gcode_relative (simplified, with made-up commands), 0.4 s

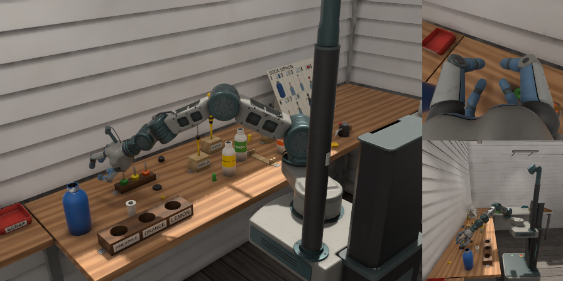R 729 383 129, 71 38 -60, -4 -82 -57, 50, tips 0 -35 157, 35 0 157, 0 34 158, -34 0 158. Base. Camera -640 900 859, 73 -54 -41, -61 -80 -3

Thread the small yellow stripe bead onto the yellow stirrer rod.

G91 G1 X41.8 Y82.4 Z-19.9 A0.1 B-0.8 C4.0 S49.9
